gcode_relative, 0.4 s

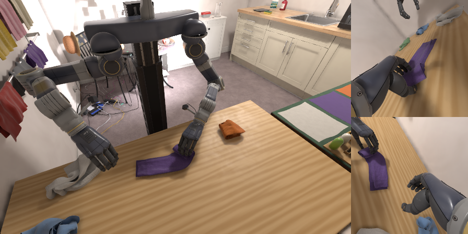R 428 -323 958, 0 0 -100, 81 58 0, 50, tips 15 14 124, 21 79 125, 4 80 125, -13 80 122, -28 82 109. L 413 -4 807, 22 -34 -92, -49 77 -40, 50, tips 15 -16 124, 21 -80 125, 4 -83 125, -13 -80 122, -28 -81 110. Base. Camera 840 -225 1449, -68 29 -67, 41 91 -3

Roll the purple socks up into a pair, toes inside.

T1 G91 G1 X0.0 Y0.0 Z0.0 A0.0 B0.0 C0.0 S50.5
T2 G91 G1 X0.9 Y-2.3 Z-2.2 A-1.7 B-1.0 C0.0 S30.2
T2 M100 (thumb) 0.1 -7.1 -0.9
T2 M100 (index) 0.0 5.8 -1.0
T2 M100 (middle) 0.0 5.4 -1.0
T2 M100 (ring) 0.0 5.1 0.1
T2 M100 (little) 0.1 4.7 -0.3
